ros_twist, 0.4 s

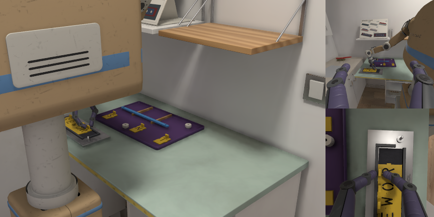R 395 -325 33, -32 1 -95, 1 100 1, 12, tips 0 -15 146, 0 14 147. L 250 232 444, 12 -99 -7, -99 -12 2, 126, tips 0 75 146, 0 -74 147. Base. Camera -781 311 614, 70 -61 -37, -66 -75 -1

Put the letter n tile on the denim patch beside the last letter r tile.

right_twist: {linear: {x: -0.001, y: -0.001, z: 0.049}, angular: {x: 0.00, y: 0.00, z: 0.00}}
right_gripper: {position: 0.015}
right_thumb: {thumb_x: 0.000, thumb_y: -0.007, thumb_z: 0.000}
right_index: {index_x: 0.000, index_y: 0.006, index_z: 0.000}
left_twist: {linear: {x: 0.000, y: 0.000, z: 0.000}, angular: {x: 0.00, y: 0.00, z: 0.00}}
left_gripper: {position: 0.126}
left_thumb: {thumb_x: 0.000, thumb_y: 0.000, thumb_z: 0.000}
left_index: {index_x: 0.000, index_y: 0.000, index_z: 0.000}
cmd_vel: {linear: {x: 0.000, y: 0.000}, angular: {z: 0.000}}
